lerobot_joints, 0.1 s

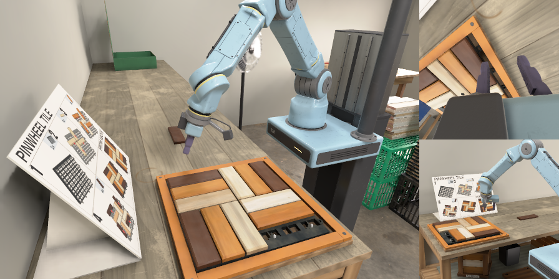R joints -22 41 4 90 -37 44 52, 629 217 960, 30 -11 -95, -33 -94 0, 45. Torso joints 539. Base. Camera 777 847 1304, -29 -85 -44, -95 32 0
{"j1.pos": -22.5, "j2.pos": 41.4, "j3.pos": 3.9, "j4.pos": 90.3, "j5.pos": -37.3, "j6.pos": 43.9, "j7.pos": 52.3, "grip.pos": 62, "t1.pos": 538.5, "forward.pos": 0.0, "left.pos": 0.0, "turn_left.pos": 0.0}

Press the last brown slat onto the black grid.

{"j1.pos": -21.1, "j2.pos": 39.8, "j3.pos": -1.8, "j4.pos": 92.7, "j5.pos": -34.8, "j6.pos": 45.2, "j7.pos": 61.0, "grip.pos": 78, "t1.pos": 538.6, "forward.pos": -0.1, "left.pos": 0.0, "turn_left.pos": 0.0}
